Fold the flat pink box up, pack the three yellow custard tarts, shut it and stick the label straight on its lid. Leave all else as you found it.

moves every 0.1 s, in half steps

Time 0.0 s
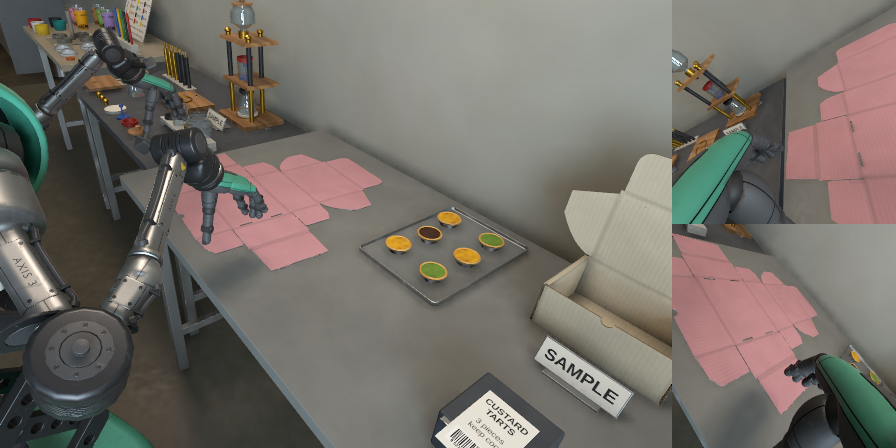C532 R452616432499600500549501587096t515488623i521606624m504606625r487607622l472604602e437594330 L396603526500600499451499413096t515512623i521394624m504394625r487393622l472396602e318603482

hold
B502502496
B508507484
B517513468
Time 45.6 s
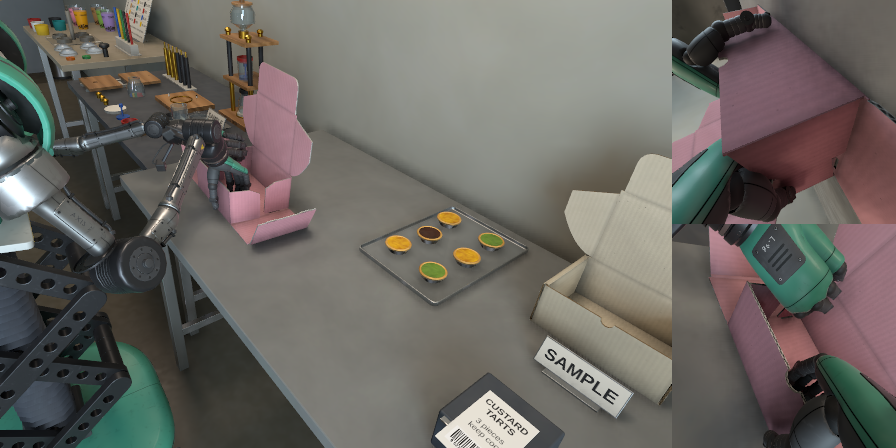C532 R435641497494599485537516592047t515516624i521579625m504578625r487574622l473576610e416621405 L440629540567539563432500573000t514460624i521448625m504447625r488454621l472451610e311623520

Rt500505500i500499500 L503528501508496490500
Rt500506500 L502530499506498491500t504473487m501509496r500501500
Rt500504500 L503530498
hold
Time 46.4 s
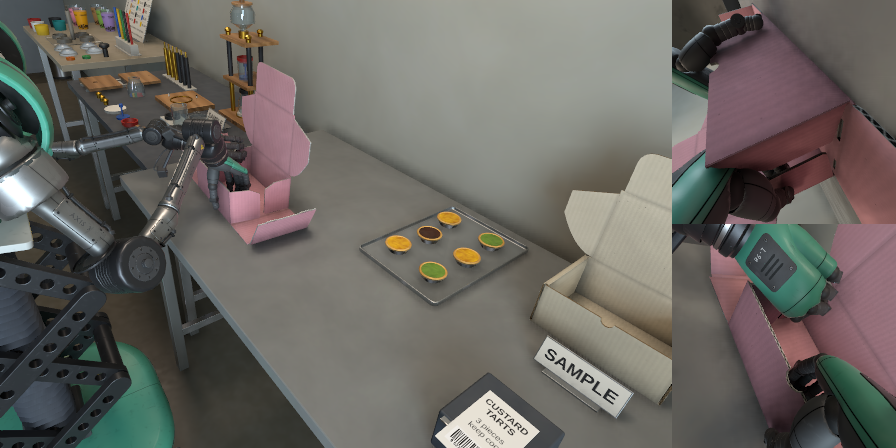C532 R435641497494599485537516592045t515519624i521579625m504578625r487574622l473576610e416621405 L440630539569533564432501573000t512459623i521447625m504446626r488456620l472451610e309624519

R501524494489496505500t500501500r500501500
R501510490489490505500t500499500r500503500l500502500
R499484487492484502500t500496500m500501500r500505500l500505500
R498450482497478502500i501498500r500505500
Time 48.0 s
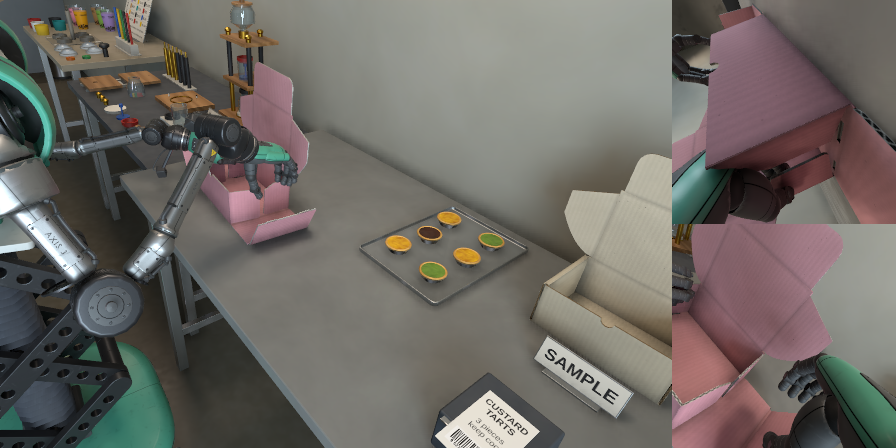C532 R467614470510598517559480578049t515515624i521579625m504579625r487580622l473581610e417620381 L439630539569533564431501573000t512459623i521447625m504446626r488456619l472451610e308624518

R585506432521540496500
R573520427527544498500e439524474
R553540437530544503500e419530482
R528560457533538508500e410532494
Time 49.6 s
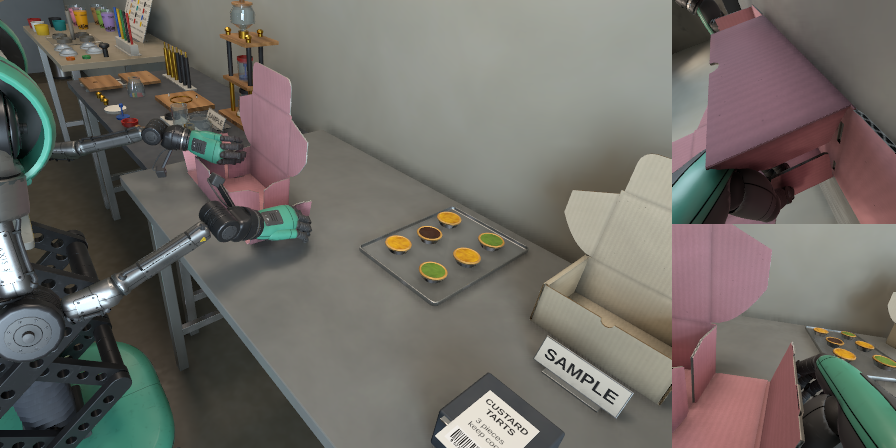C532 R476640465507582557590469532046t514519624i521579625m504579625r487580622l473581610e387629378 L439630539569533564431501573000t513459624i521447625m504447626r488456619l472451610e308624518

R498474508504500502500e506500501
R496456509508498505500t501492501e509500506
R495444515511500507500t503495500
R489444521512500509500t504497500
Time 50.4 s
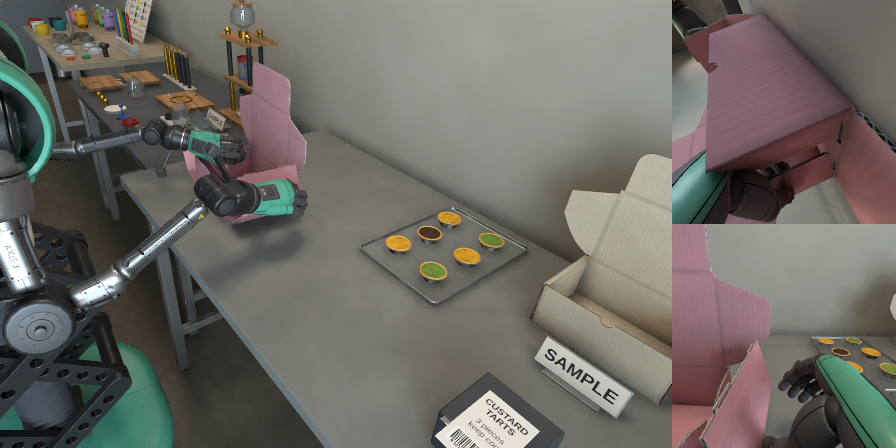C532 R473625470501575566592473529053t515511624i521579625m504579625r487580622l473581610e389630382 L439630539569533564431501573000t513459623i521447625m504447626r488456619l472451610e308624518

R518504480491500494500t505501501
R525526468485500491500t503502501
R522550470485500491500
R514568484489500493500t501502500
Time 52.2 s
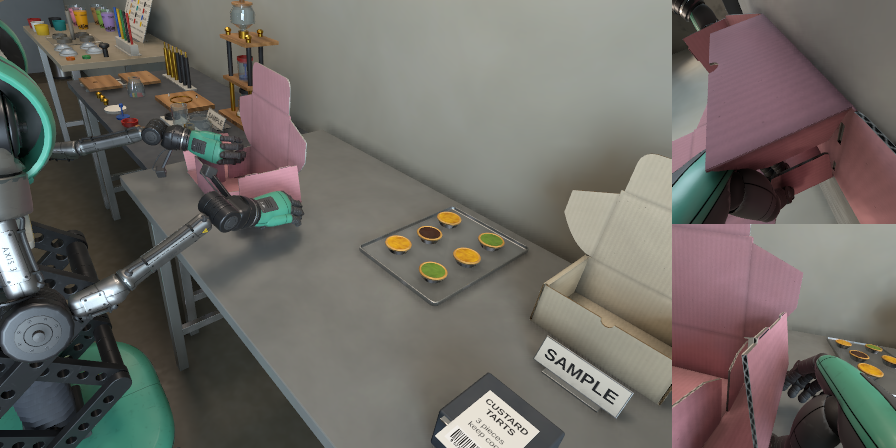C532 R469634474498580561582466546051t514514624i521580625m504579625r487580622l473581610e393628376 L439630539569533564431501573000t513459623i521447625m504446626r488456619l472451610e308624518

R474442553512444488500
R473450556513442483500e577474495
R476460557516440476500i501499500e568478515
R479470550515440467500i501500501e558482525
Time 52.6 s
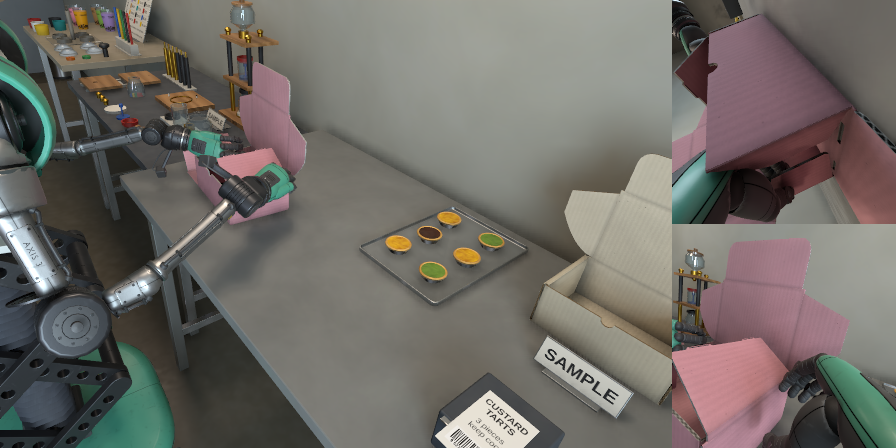C532 R464625483484576563558456569050t515514624i520579625m504579625r487580622l473581610e408623374 L439630539569533564431501573000t513459623i521447625m504447626r488456619l472451610e308624518

R483482541514440461500e549486533
R483492534512440455500i502505501e538490540
R492496521512446450500
R495500515508450448500
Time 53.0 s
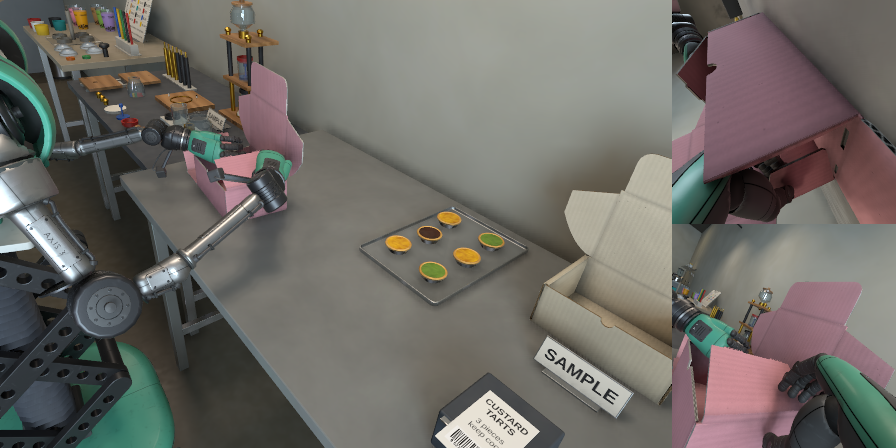C532 R460621490481576562505438578050t515514624i521579626m504579625r487580622l473581610e417620381 L439630539569533565431501573000t513459623i521446625m504446626r488457619l472451610e308624518

R494506513502454445500
R492510514494462440500
R491516512487472440500i499500500
R491522512479482447500
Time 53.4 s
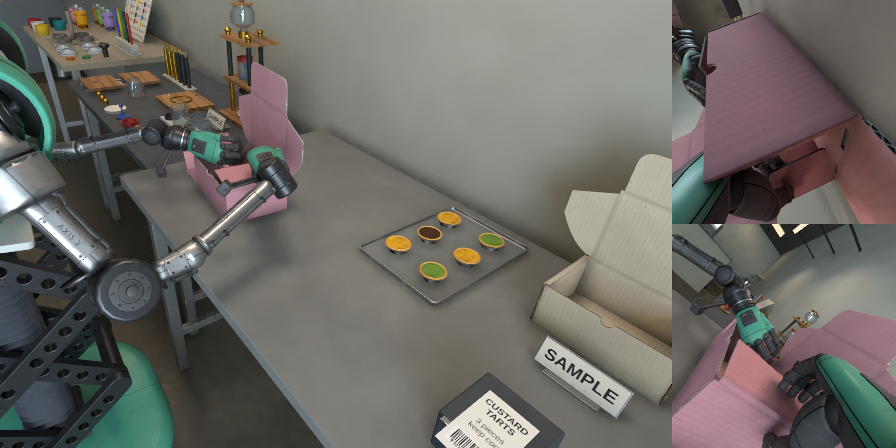C532 R459623492497582557460447575050t515514624i521580626m504579625r487580622l473581610e423617385 L439630539569533565431501573000t513459623i521446625m504446626r488457619l472451610e308624518

R494524513473492456500
R496520512476500468500
R498514508483502480500
R500510504490502492500
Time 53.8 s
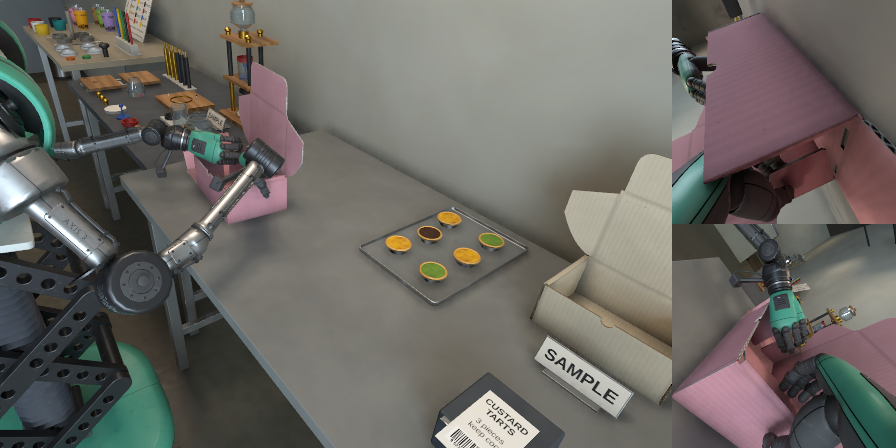C532 R458626493515588545448469580050t515514624i520580625m504579625r487580622l473581610e427614385 L439630539569533565431501573000t513459623i521446625m504446626r488457619l472451610e308624518

R502506503
Ri501499499
R502504503500500500500
Ri501499500
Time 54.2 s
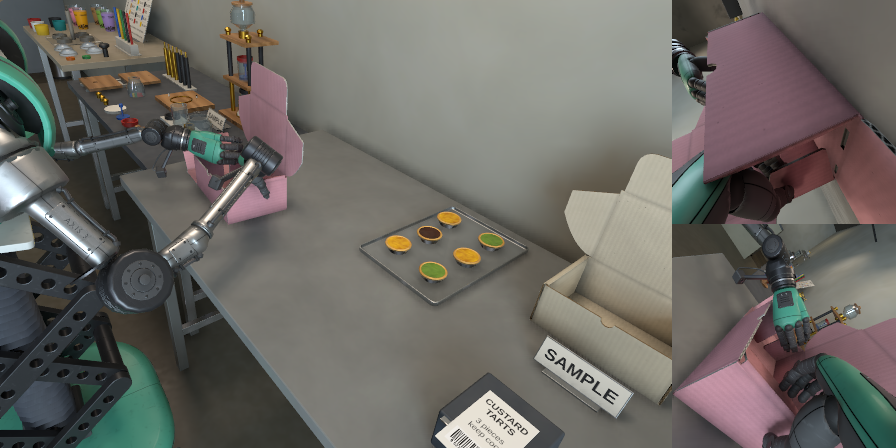C532 R458627493517589542448472581050t515514624i521579625m504579625r487580622l473581610e427613385 L439630539569533565431501573000t513459623i521446625m504446626r488457619l472451610e308624518

hold
R503504501t500505500i500501500m500495500r500495500l500497500
R503506501499500498500i500501500
R503510498497500495500t500505500m500495500r500495500
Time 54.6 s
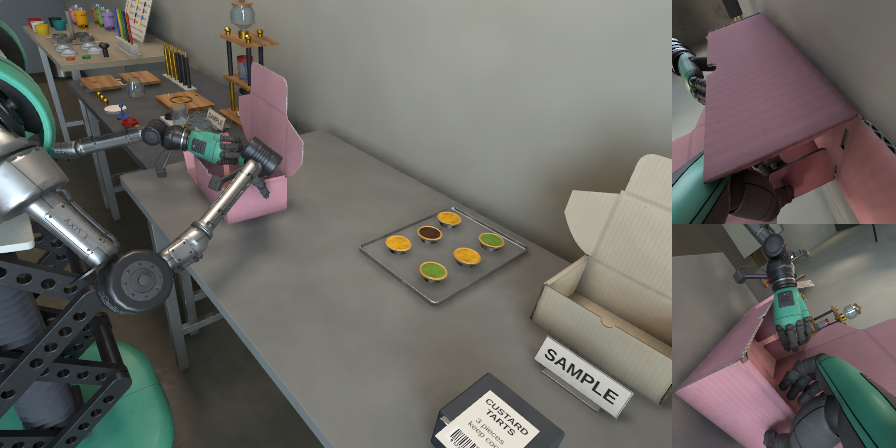C532 R458627493518589542448472581045t515517624i521580625m504576625r487576622l473579610e427613385 L439630539569533565431501573000t513459623i521446625m504446626r488457619l472451610e308624518

R505514497496500493500t500504500m500501500r500494500l500497500
R506518494496502493500t500504500r500494500
R506520494496502493500r500494500l500497500
R507520493496500493500t500503500r500494500l500497500
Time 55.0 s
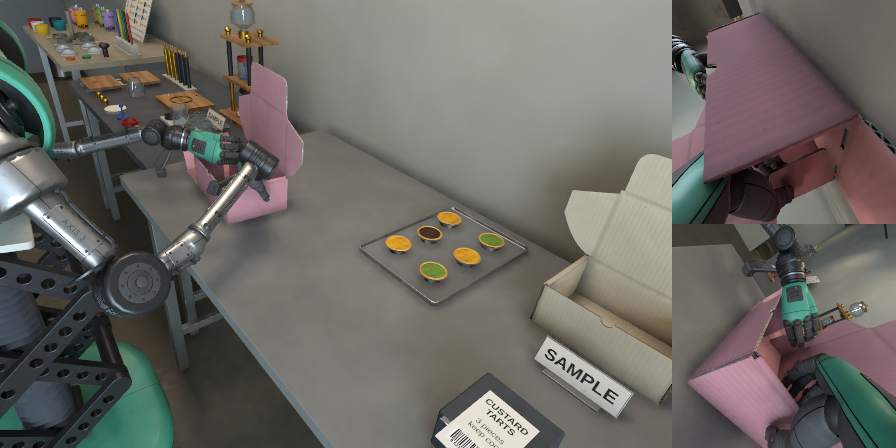C532 R459630492522589540447476582043t515522624i521582625m504577625r487569622l472576610e427614383 L439630539569533565431501573000t513459623i521446625m504446626r488457619l472451610e308624518

R507520493496500493500t500503500i500500501r500499500l500497500
R509518492495502496500t500504500m501500500l500496500
R509516492495502496500
R509516495493500497500t500503500l500496500
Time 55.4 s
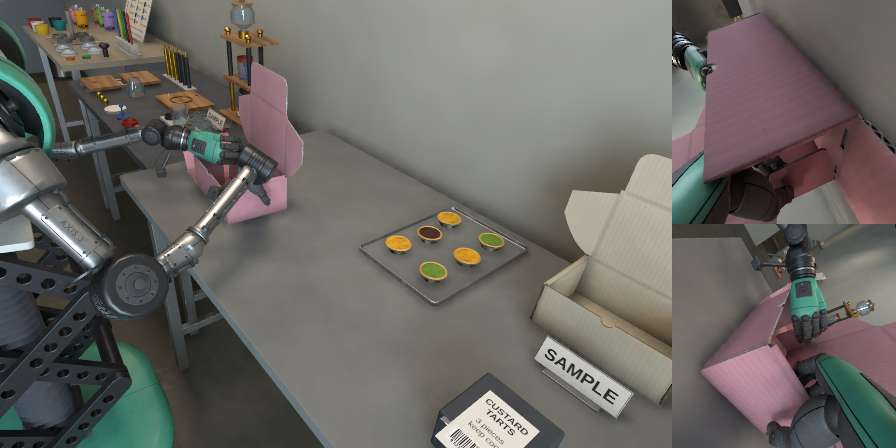C532 R460633490527589538446481582039t515526624i521582626m505577625r487572622l472571610e426614382 L439630539569533565431501573000t513459623i521446625m504446626r488457619l472451610e308624518

R509516495t500503500i500500499r501497499l500495500
R509514495494500499500t500503500m499500500l500495500
R507514493t500503500r501498499l500499499
Rt500503500r500498499
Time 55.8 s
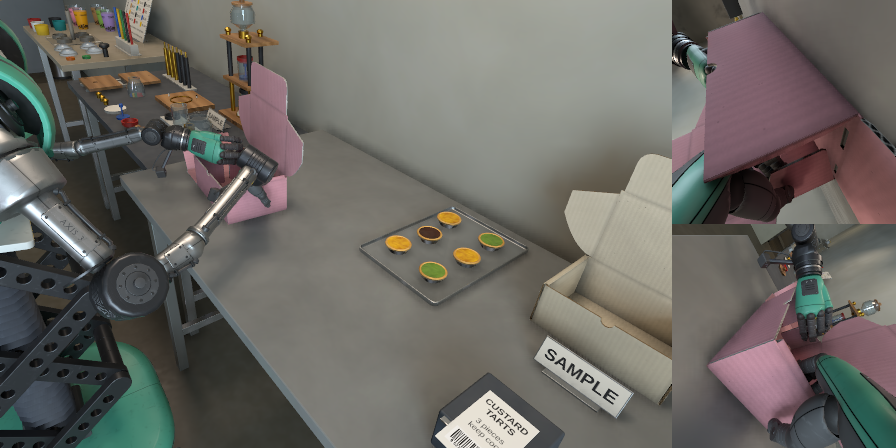C532 R461634489528589536445484582035t515530624i521582625m504578625r487574622l471570609e427613382 L439630539569533565431501573000t513459623i521446625m504446626r488457619l472451610e308624518

R507514496t500503500r500498500
Rr501499500l501499500
R506512499t499502500r501499500
Rt499502500m501500500l501499500
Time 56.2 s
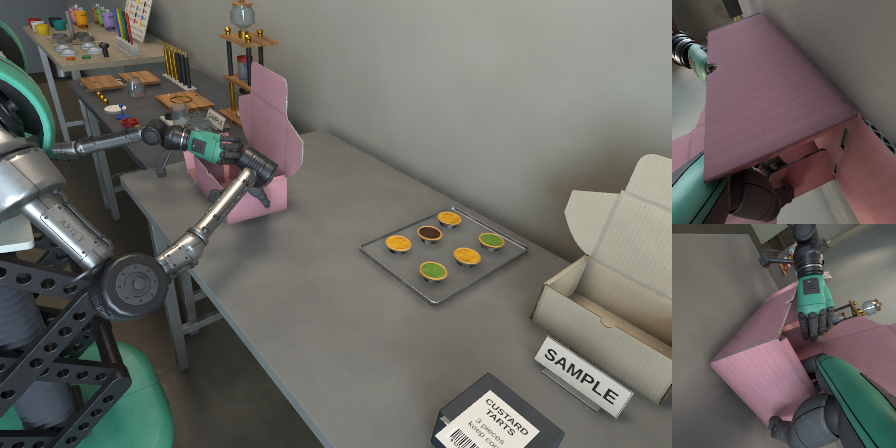C532 R461635489528589536445484582033t515532624i521582625m504579625r487576622l471572609e426613381 L439630539569533565431501573000t513459623i521446625m504446626r488457619l472451610e308624518

Rt500503500r500499499l501499500
hold
Rt500503500r500499500l501499500
Rm499500500r501500500l501499500
Rt500502500
Rt500503500l501499500
Rl501499500
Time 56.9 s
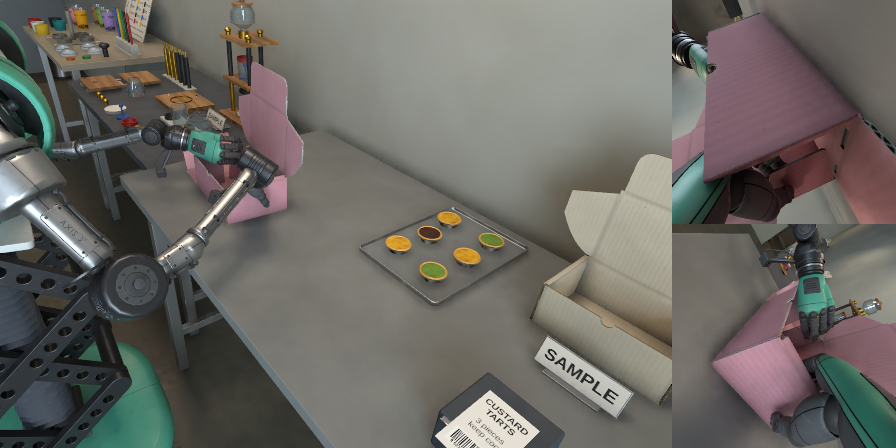C532 R461635489528589536445484582028t515538624i521582625m503580625r488578622l472574609e426613381 L439630539569533565431501573000t513459623i521446625m504446626r488457619l472451610e308624518

Rt500502500m501500500r500499500l501499500
Rt500503500l501499500
Rr500499500
Rl501499500
Rt500502500r499500500l501504500
Rt500505498i500496501m500498500r500499500
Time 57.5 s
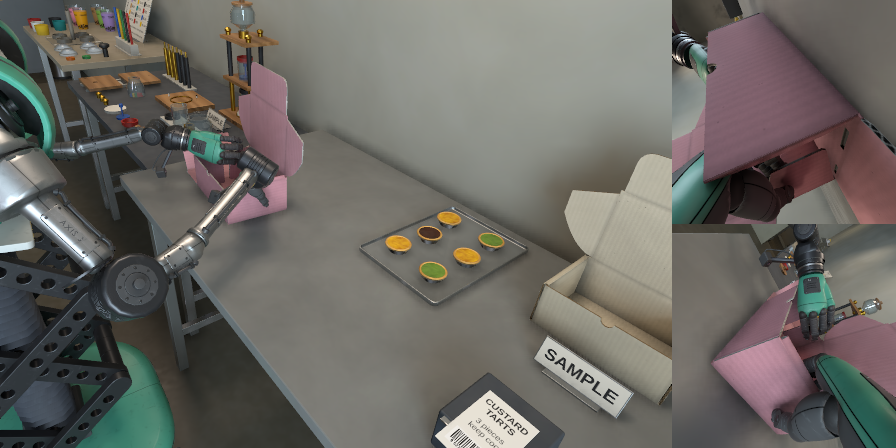C532 R461635489528589536446484582025t515541624i521582625m504581625r487579622l472575609e426613381 L439630539569533565431501573000t513459623i521446625m504446626r488457619l472451610e308624518

Rt501512495i500492500m500496499r500498500l500503500
Rt502517492i500488499m500494499r501497500l500501500
Rm500494499l500499500
Ri500490499m500494499r500496499
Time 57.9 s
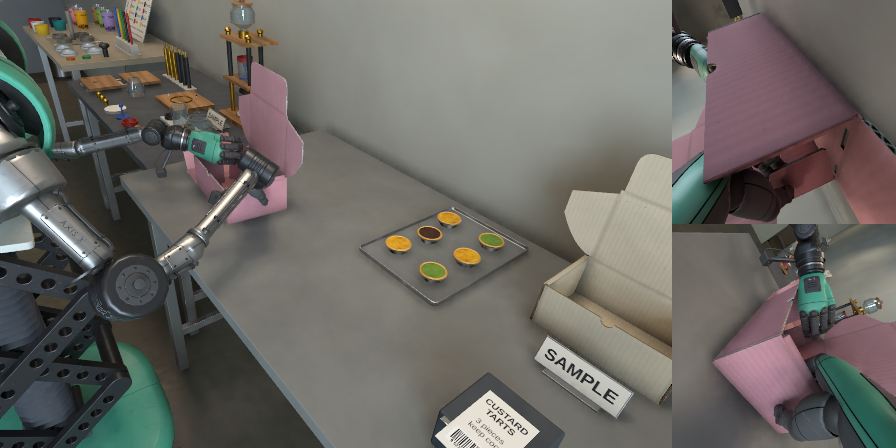C532 R461636489527589536446484582017t515547622i521579625m504579625r488578622l473578609e426613381 L439630539569533565431501573000t513459623i521446625m504446626r488457619l472451610e308624518

hold
Rl500499500
Ri499491499
hold
R501504502
R502510503
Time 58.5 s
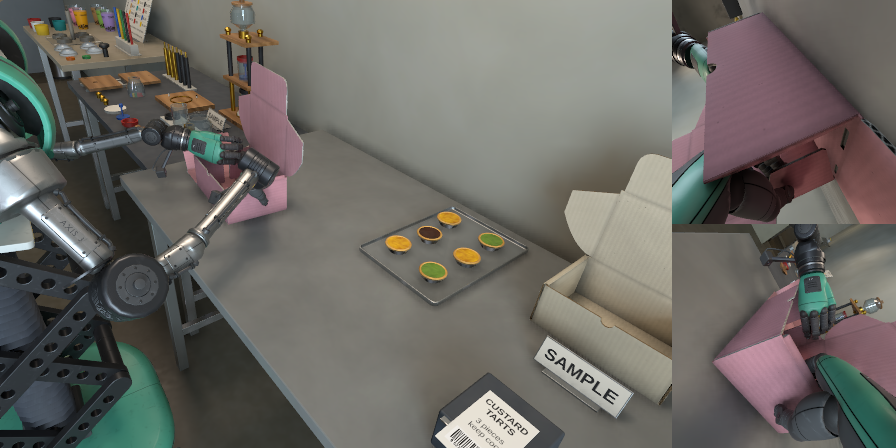C532 R461636489527589535446484582017t515547622i521579625m504578625r487577621l473576609e426613381 L439630539569533565431501573000t513459623i521446625m504446626r488457619l472451610e308624518

R502520503
R500530504
R500540504
R500546507t504510496r500497500
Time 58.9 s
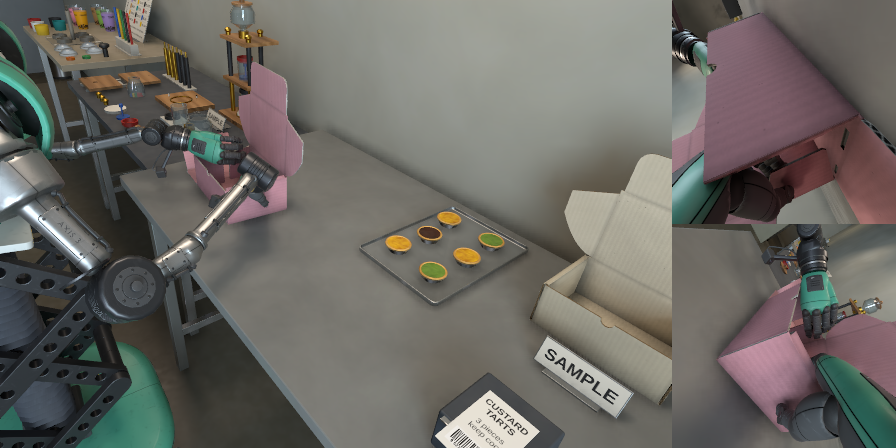C532 R461638489528589537446483582013t514548621i520576625m504577624r487576621l473576609e425614381 L439630539569533565431501573000t513459623i521446625m504446626r488457619l472451610e308624518

R499544506496500500500t504512495i500493499r500498500
R499546506496500500500r500498500
Rr500498500
hold
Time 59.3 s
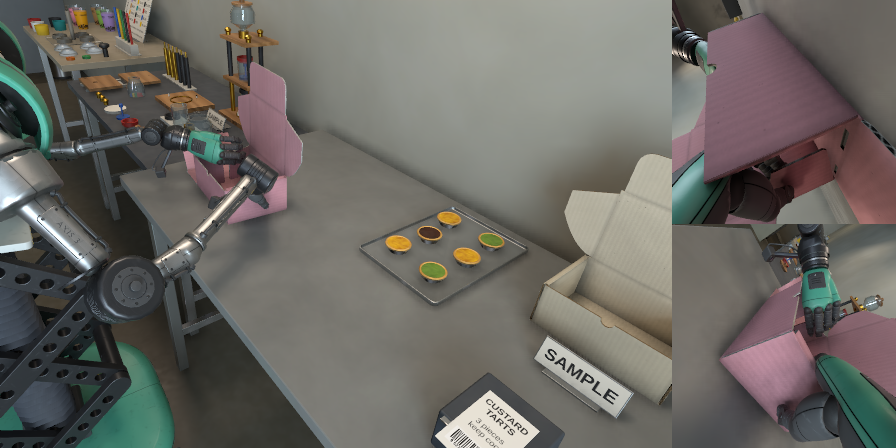C532 R461639489528589535447483583009t512548621i520571624m504574624r487574621l473576609e425614381 L439630539569533565431500573000t513459623i521446625m504446626r488457619l472451610e309624518

hold
R498542508
hold
R497544511
R497546511
hold
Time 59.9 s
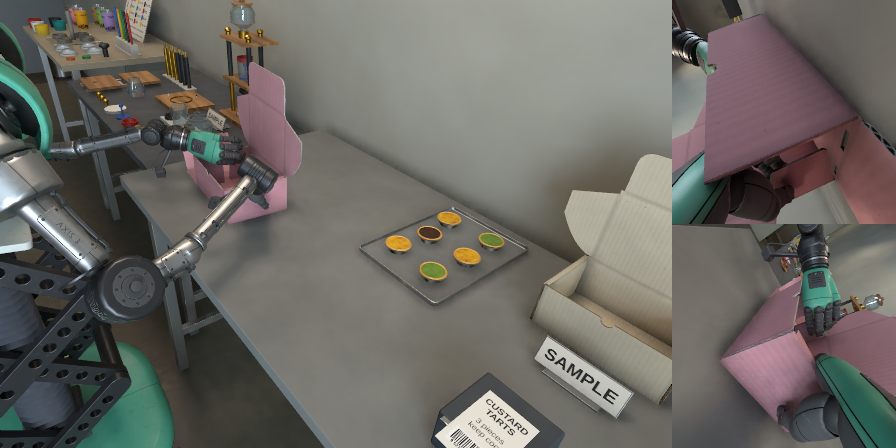C532 R461639489527589536447483583010t512547621i520570624m504574624r487573621l473576609e425614382 L439630539569534565431500573000t513459623i521446625m504446626r488457619l472451610e309624518

hold
hold
R496542509t503507497
R496540509t501500500i500499500
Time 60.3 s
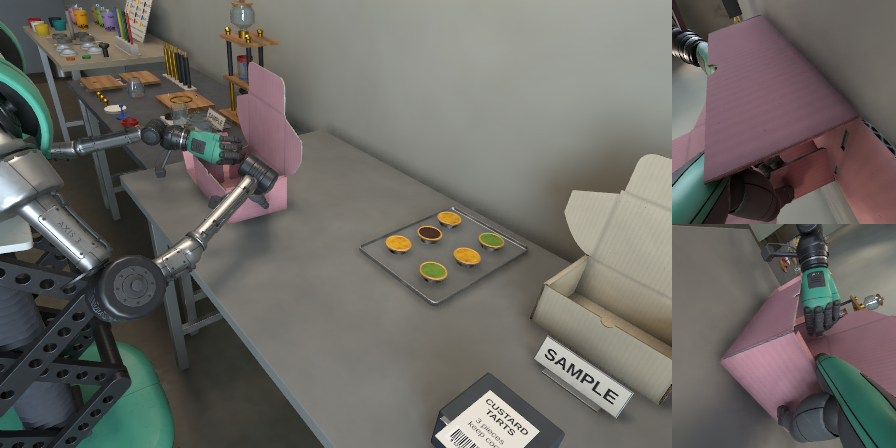C532 R461639489527590535447483583010t511546622i520570624m504574624r487573621l473576609e425614382 L439630539568534565431500573000t513459623i521446625m504447626r488457619l472451610e308624518

R496534509t500499500i500501500m500501500r500501500l500501500
R497526507t501499500i500503500m500502500r500502500l500502500
R497518507i500504500m500503500r500503500l500503500
R497510507t501499499i500504500m500504500r500504500l500504500
